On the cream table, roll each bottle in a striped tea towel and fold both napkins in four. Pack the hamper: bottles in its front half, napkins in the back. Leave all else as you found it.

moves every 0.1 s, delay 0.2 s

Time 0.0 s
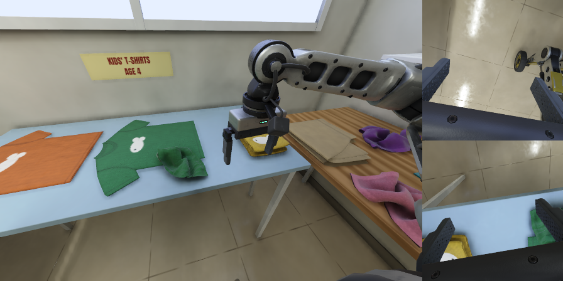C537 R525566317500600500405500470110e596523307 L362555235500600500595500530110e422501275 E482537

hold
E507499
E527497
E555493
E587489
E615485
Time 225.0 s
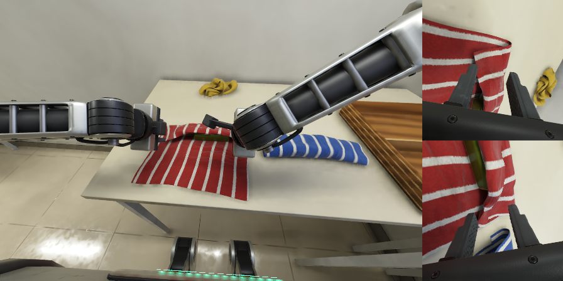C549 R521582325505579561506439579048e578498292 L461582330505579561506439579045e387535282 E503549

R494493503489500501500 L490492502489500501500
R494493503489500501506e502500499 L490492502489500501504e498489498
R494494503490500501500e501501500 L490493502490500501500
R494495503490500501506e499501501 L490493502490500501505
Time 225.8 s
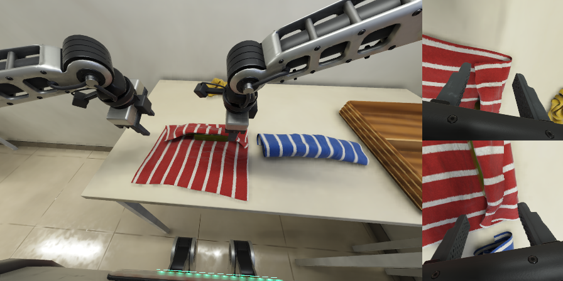C549 R516576328502595532508468594073e579497292 L452575332503594533508467594062e386528280 E503549

R492500508490500501500 L489491511490500501500
R491501509490500501508 L488491514490500501504
R491503510490500501500 L488491516490500501500
R491505511490500500505 L488491518490500501503
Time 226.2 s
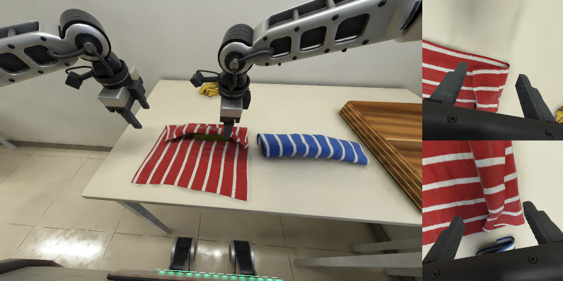C549 R512576332501599517508483598088e575502295 L447571336502599517508483598071e389526284 E503549

R491505511491500500500 L489491517491500501500
R492504509493500501500 L491492514493500501500
R495503506495500501500 L494495510495500501500
R497502504497500500500 L496497506497500501500
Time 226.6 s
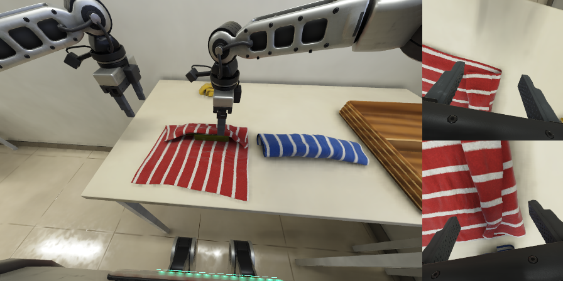C549 R508578336500600503508497600093e569507299 L442567343501600503508497600074e394524289 E503549

L497499503
R499500501500500500503 L499499501500500500503
hold
R500500500
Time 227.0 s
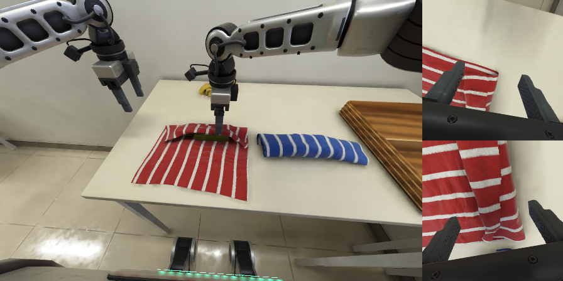C549 R507578337500600500508500600095e567509299 L441566345500600500508500600077e396523290 E503549

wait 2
R500501503
R500502507
R500504511
R501505514
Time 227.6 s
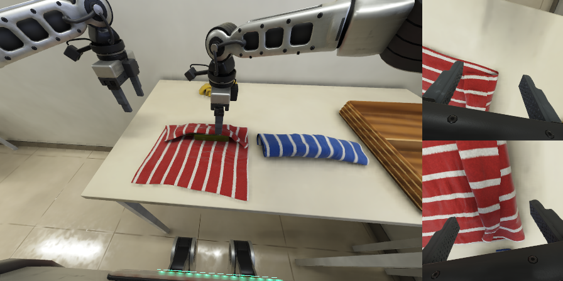C549 R507579338500600500508500600096e566510300 L441566345500600500508500600077e396523290 E503549

R501506518
R500507522
R500508522
R500509520
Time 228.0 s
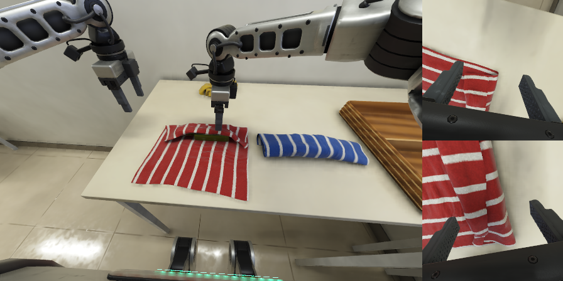C549 R508581345500600500508500600096e562514301 L441566345500600500508500600077e396523290 E503549

R500512514
R500514507
R500512502
R500509500
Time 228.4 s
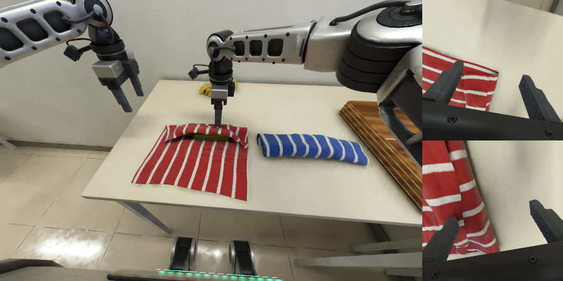C549 R508586352500600500508500600096e558519303 L441566345500600500508500600077e396523290 E503549

R500504499
R500501498
R500501496
R500501494
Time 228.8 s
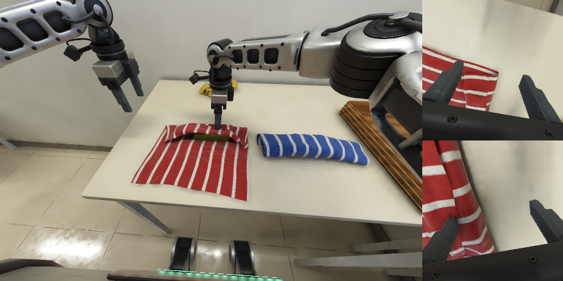C549 R508589352500600500508500600095e558520303 L441566345500600500508500600077e396523290 E503549

R500501493
R500501492
R499501491
R499501490
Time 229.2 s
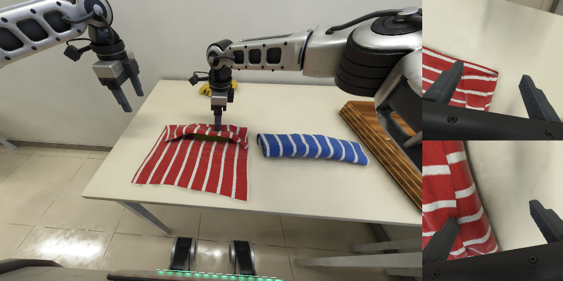C549 R508589350500600500508500600095e560519303 L441566345500600500508500600077e396523290 E503549

R499501491
R500501491
R500501491e504493498
R499501491
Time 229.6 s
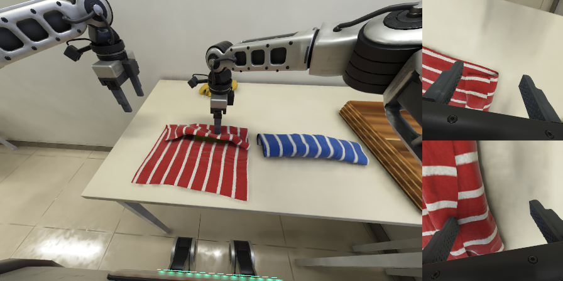C549 R507589346500600500508500600095e562517302 L441566345500600500508500600077e396523290 E503549

R499501492
R500501494
R500501495
R500501497
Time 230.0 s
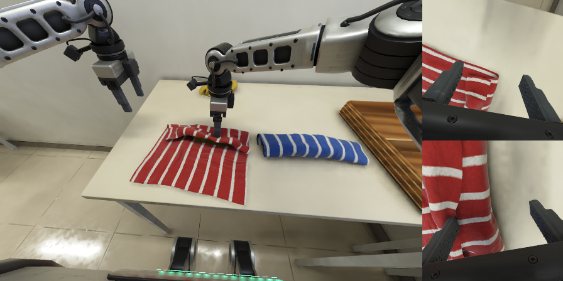C549 R507589342500600500508500600095e564515302 L441566345500600500508500600077e396523290 E503549

hold
R500501499
hold
hold
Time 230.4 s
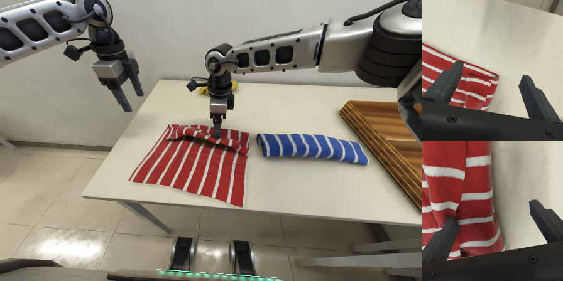C549 R507589341500600500508500600095e564515301 L441566345500600500508500600077e396523290 E503549

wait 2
R500502500
R500503500
R500505500
R500507500
R500509500
R500500500500500500500
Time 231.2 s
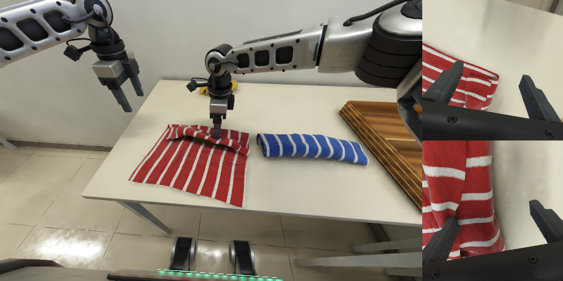C549 R507589341500600499508501600095e564515302 L441566345500600500508500600077e396523290 E503549

hold
hold
hold
hold
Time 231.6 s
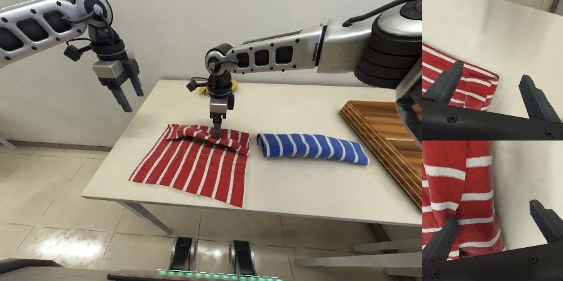C549 R507589341500600499508501600095e564515302 L441566345500600500508500600077e396523290 E503549

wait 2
R500500500501500500500
R500499500501501500500
R501498499501503499500
R501497497501505499500
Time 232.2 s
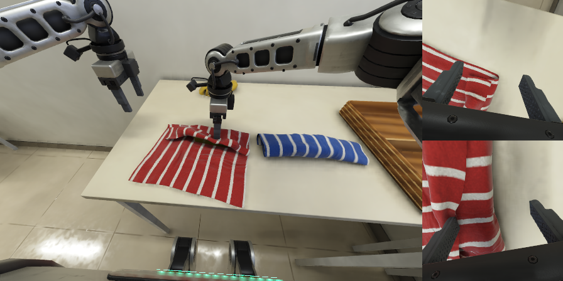C549 R507589341500600500508500600096e564515301 L441566345500600500508500600077e396523290 E503549

R501498495501506500500
R502499495501506500500
R502500495500506500500
R501501495500505500500
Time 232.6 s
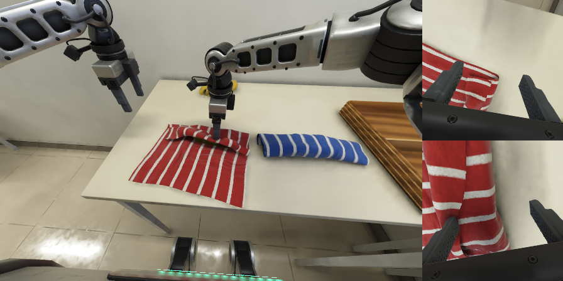C549 R507588339500600501516499599096e565513301 L441566345500600500508500600077e396523290 E503549

R502501495500505500500
R502502496500504500500
R501504498
R500506499
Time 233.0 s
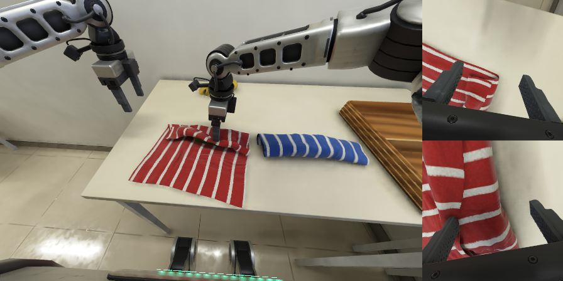C549 R508588337501600501524499597096e567512300 L441566345500600500508500600077e396523290 E503549

R500507500
R500508501
R500509501
R500506501
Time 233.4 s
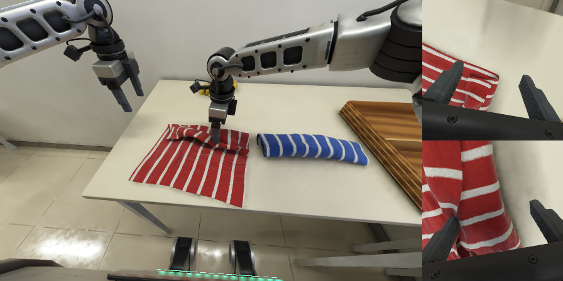C549 R508590337500600501525499597096e567514301 L441566345500600500508500600077e396523290 E503549

R500505500
R500504500
R500503500
hold
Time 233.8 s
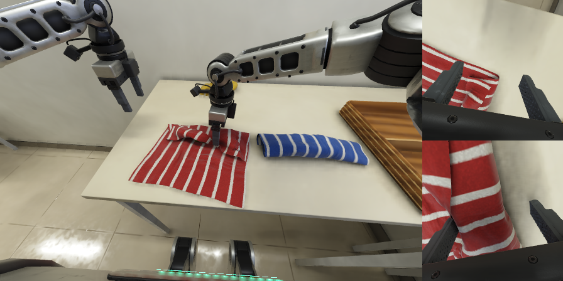C549 R508593337500600501524499597096e566515301 L441566345500600500508500600077e396523290 E503549

R500501501
hold
hold
R500500499500501500494
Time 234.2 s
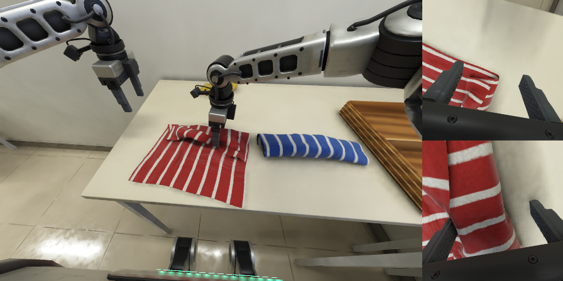C549 R508593337501600501524499597096e566515301 L441566345500600500508500600077e396523290 E503549

R500499498500501500483
R499499497
R499499495500500500489
R499499495
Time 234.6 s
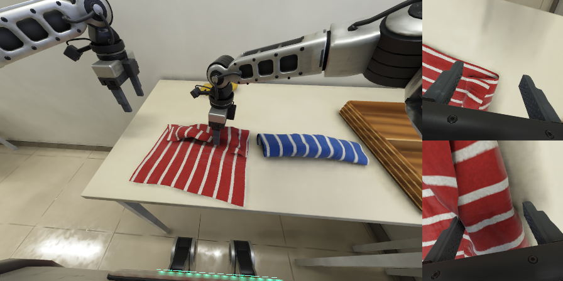C549 R508593336501600501525499597079e566515301 L441566345500600500508500600077e396523290 E503549

R499499496500500500494
R499500496
R499500497
R499500498
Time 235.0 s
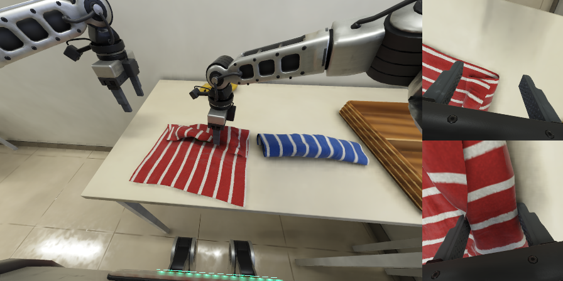C549 R508593334501600501525499597062e567514301 L441566345500600500508500600077e396523290 E503549

hold
hold
R500500500500500500490
R500500500500500500490
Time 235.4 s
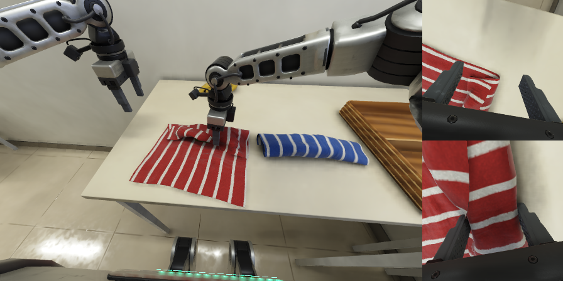C549 R507593334501600501525499597062e567514301 L441566345500600500508500600077e396523290 E503549

R500500500500500500490
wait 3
R500500500500500500490
R500500500500500500490
R500500500500500500490
hold
hold
R500499500502499500500
R500499500504499499500
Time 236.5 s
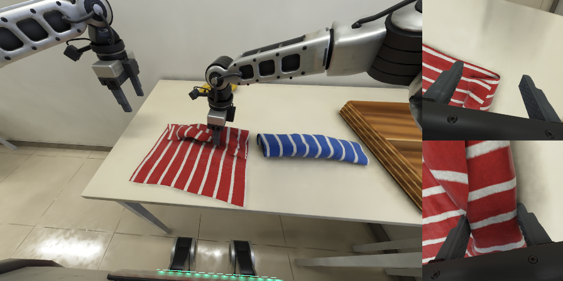C549 R507593334501600501525499597059e567514301 L441566345500600500508500600077e396523290 E503549

R500498500507499498500
R500496500509498498500
R500496500512498498500
R500496501514498497500
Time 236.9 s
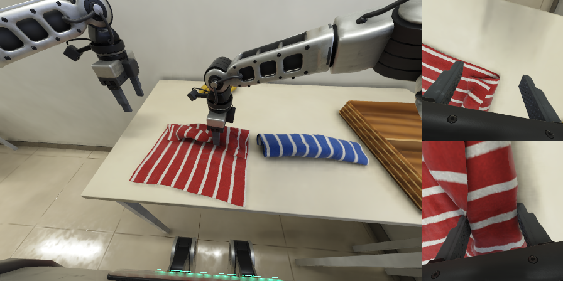C549 R507592334503599510523489597059e567511300 L441566345500600500508500600077e396523290 E503549

R499495500514498497500
R499496499514498497500e491483495
R499496499514498497500e489484495
R499495499514498497500e489486495 L501500500
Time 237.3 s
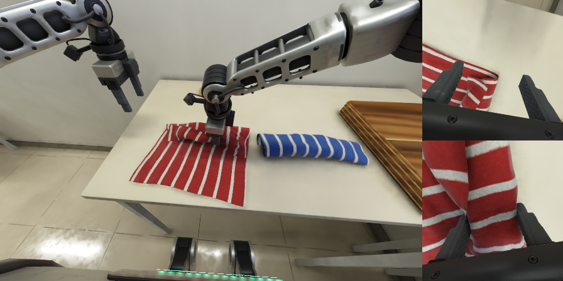C549 R507591334507595531519468593059e564504298 L441566345500600500508500600077e396523290 E503549

R500496499514497498500e489490496 L504500501499500500500
R500497499514497498500e489491496 L507500503498500500500
R500497499514498498500 L512500506496500500500
R500497499515498497500 L518500507495500501500
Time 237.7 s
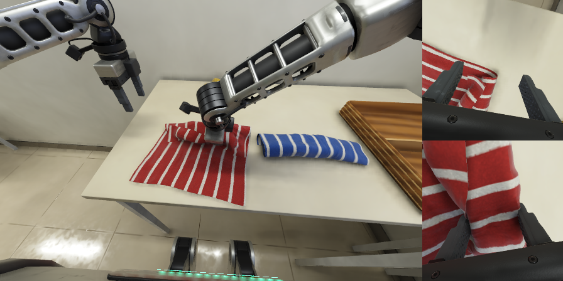C549 R507589333508585551514448584059e559499296 L442566346500600499508501600077e397523292 E503549

R501498499515498498500 L523500509494500501500
R500499499514498498500 L526500511493500501500
R500499499514498498500 L527500511492500501500
R500499499515498498500 L527500511492500500500
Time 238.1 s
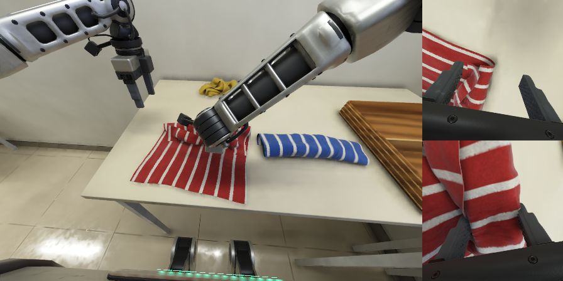C549 R507588333510572569509430571059e553498296 L452565350499599489508511599077e409522300 E503549

R501499498515498499500e487511504 L527500511492500500500e540493515
R500499498514498499500e492516507 L528501509493500501500e543492513
R500499499512498499500 L529502503494500501500e537499510
R500500499511498499500 L528505496494500500500e528504506
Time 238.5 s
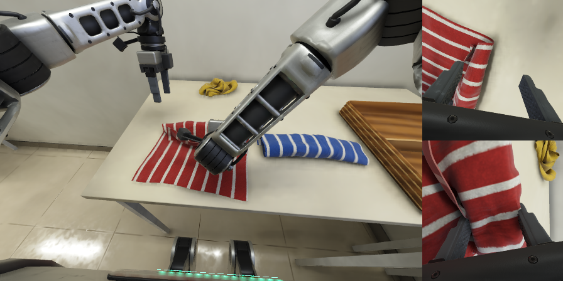C549 R507588332509555583505416554059e547503298 L464566354498597477508523597077e427521307 E503549

R500500499508499499500e494511503 L526508491495500500500e521505504
R500500499505499500500 L525510487495500501500
L525510485495500501500
R500499500501500500500 L525509486495500500500e515499501
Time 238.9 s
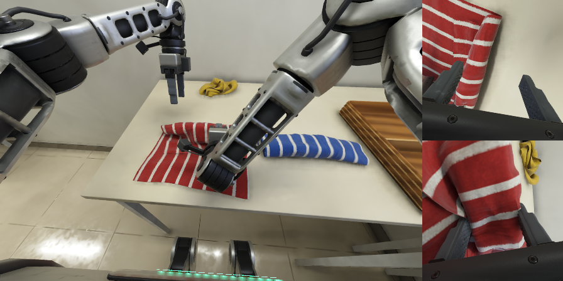C549 R507588332507544590503410544059e544507299 L476569351497595468508532594077e437522309 E503549

Re501503501 L526509486495500500500
L526509486496500500500
L525511485495500500500
L523512485495500500500
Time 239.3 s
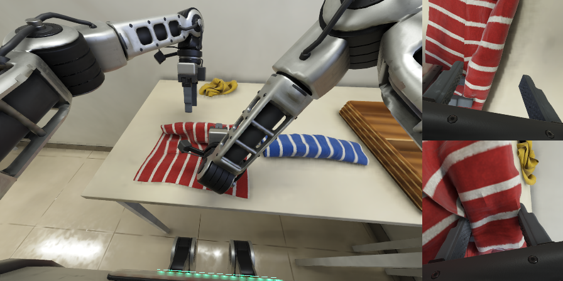C549 R507588332507543590503410543059e545508299 L487573344496592461508539592077e444524309 E503549

L517517485497500500500
L510521486498500500500
L503522488
L501519490
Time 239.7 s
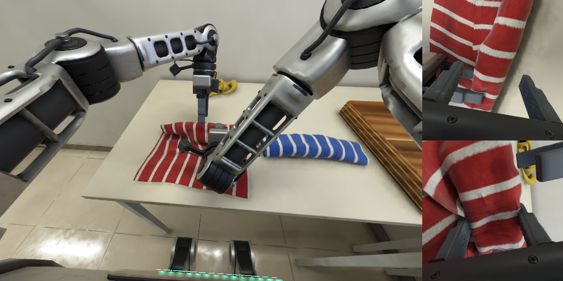C549 R507588332507543590503410543059e545508299 L495581338496590456508544590077e448528309 E503549

L500514492
L499509495
L499505498
hold
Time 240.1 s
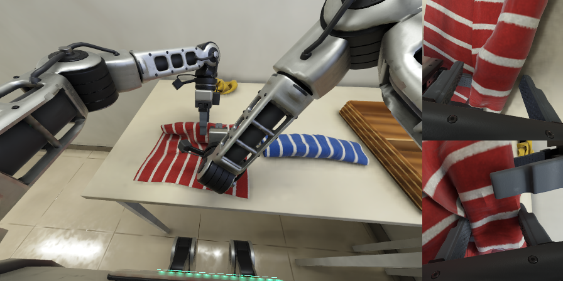C549 R507588332507543590503410543059e545508299 L495587334496590456508544589077e445532310 E503549

hold
hold
L500500500500500500474
hold
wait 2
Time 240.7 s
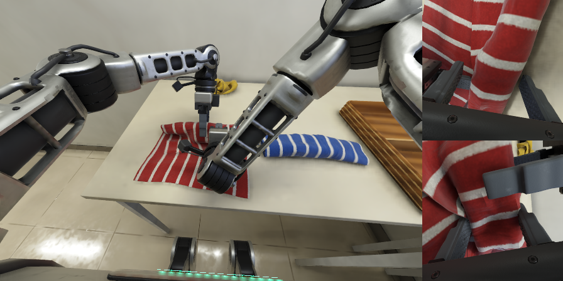C549 R507588332507543590503410543059e545508299 L495588334496590456508544589063e444532310 E503549

L500499500500500500460
L500499500500500500460
L501500500500500500490
L500500500500500500490
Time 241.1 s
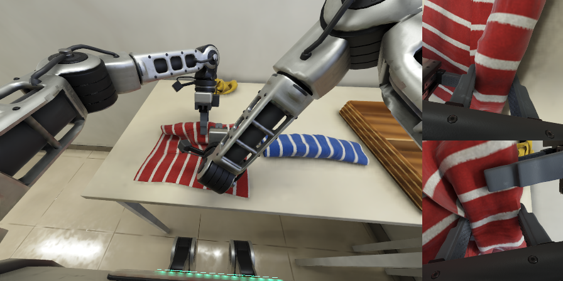C549 R507588332507543590503410543059e545508299 L495588334496590456508544590037e444532310 E503549

L500500500500500500490
hold
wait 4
R500500500500500500510
R500500500500500500505
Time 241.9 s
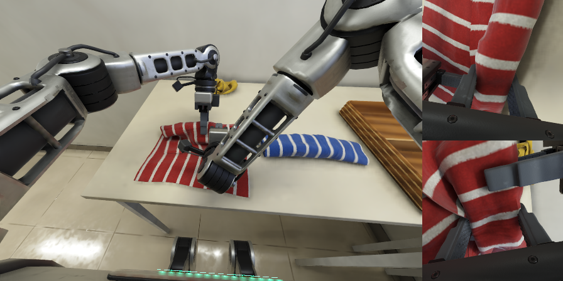C549 R507588332507543590503410543059e545508299 L495588334496590456508544590037e444532310 E503549

R500501499
hold
R500499498500500500504
R500497494
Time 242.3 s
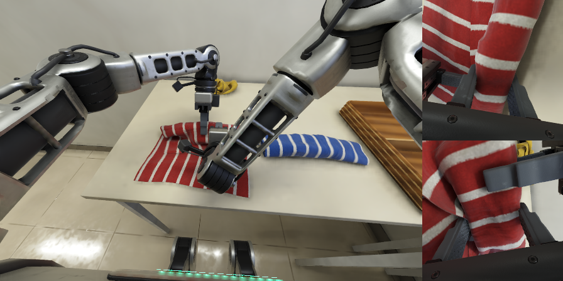C549 R507588332507543590503410543064e545508299 L495588334496590456508544590037e444532310 E503549

R501495490498500500506
R503491487495500500500
R507491488491500501500
R510493491487500501500
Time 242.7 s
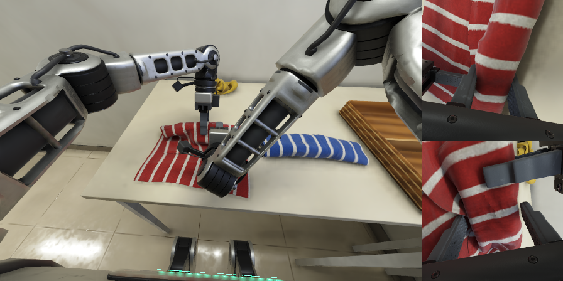C549 R508586328507546588503411546073e546505298 L495588334496590456508544590037e444532310 E503549

R512495492485500501500
R513496492485500501500
R513496493485500501503
R514495493484500501500
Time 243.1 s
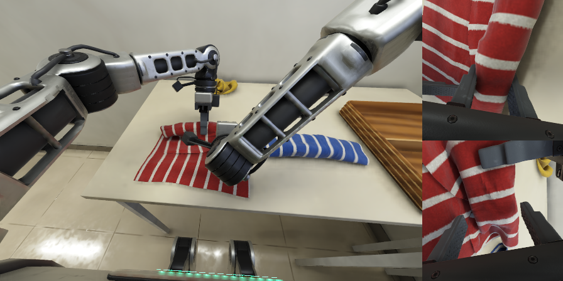C549 R513583324506564577505423564073e559498296 L495588334496590456508544590037e444532310 E503549

R518494495484500501500
R525492497485500501500e540487482
R531491499485501501504e543488478 L500499500501500500500
R534491499485501501500e543493477 L500499500503500500500
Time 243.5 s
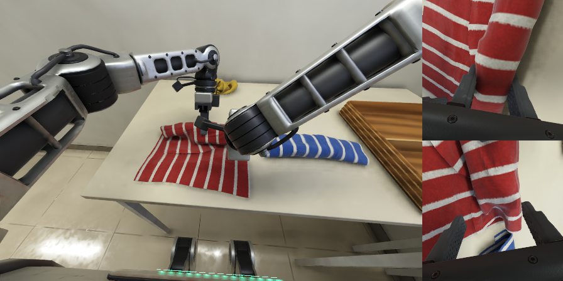C549 R521580322505580560506440580076e576492290 L495588334496590456508544590037e444532309 E503549

R534491500486500501503 L500499500505500499500
R533490500486500501500e542509480 L500500500507500499500
R533490500485500501500e540516481 L500500501510500499500
R534491499485500501500 L500500501512500499500
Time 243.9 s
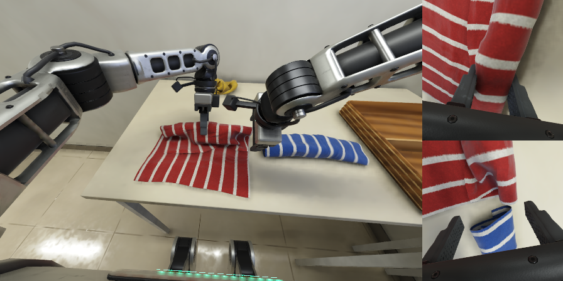C549 R536576322503591540507459591083e595492280 L495588334497593463508537593037e441531309 E503549

R534492500486499501506 L500500501514500498500
R534494503488499500500 L500501501514500498500
R535496505489500500503 L500502501513500499500
R535497506489500500500e516517493 L500502502513500499500
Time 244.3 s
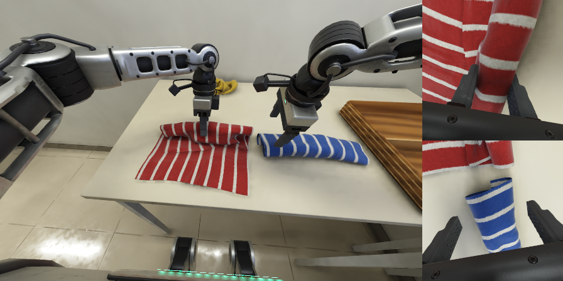C549 R551572322501598521507479598089e607498272 L495588335499599483509517598037e433527309 E503549

R532497506490500500500 L500501501514500499500
R528497505492500500500 L500500501514499499500
R521497504494500500503 L500499502514500499500
R515498503496500500500 L500499502514500499500
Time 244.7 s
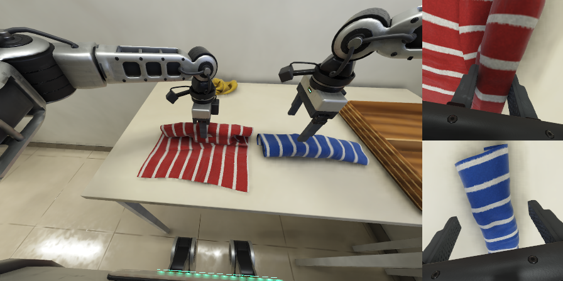C549 R565571324500600505508494600092e613504269 L495589335500600504508496600037e428525307 E503549

R509499502497500500500 L500499501514500498500
L500499501514500498500
L500499501513500499500
L500500501513500499500
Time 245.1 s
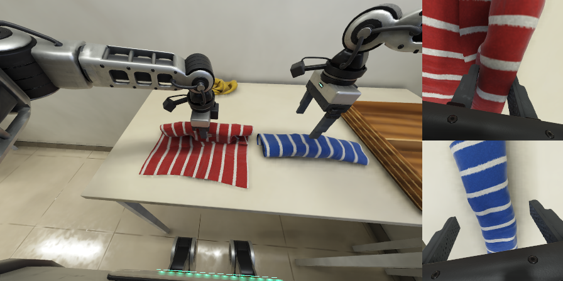C549 R569570325500600500508500600095e614505269 L495588336503597526508474596037e425523306 E503549

L500500501514500499500
L500500501514500499500e499495499
L500501502514500499500
R500500500 L500501501514500499500
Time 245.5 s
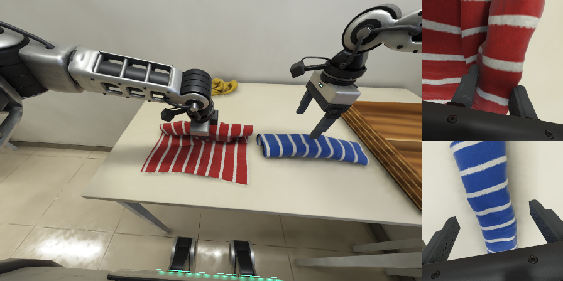C549 R569570325500600501508499600095e614505269 L495588336504589545508455589037e423521306 E503549

L500501501514500499500
L500502501513500499500
L500502501513500499500
L500502501514499499500
